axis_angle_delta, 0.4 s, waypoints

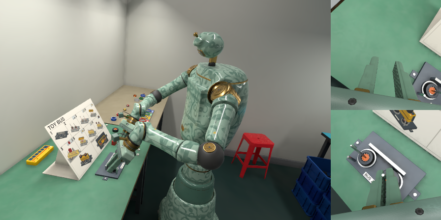R 505 64 122, 46 38 -80, 63 -78 -1, 4. L 525 325 163, 60 9 -80, 16 -99 1, 26. Base. Camera 448 1027 720, -16 -91 -37, -98 13 12

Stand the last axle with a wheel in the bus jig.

right position: -0.1 -0.2 -3.3; rotation: 0.59 -0.78 -0.19 0.1; gripper: 0.0
left position: 0.0 0.0 0.0
base: 0.0 0.0 0.0
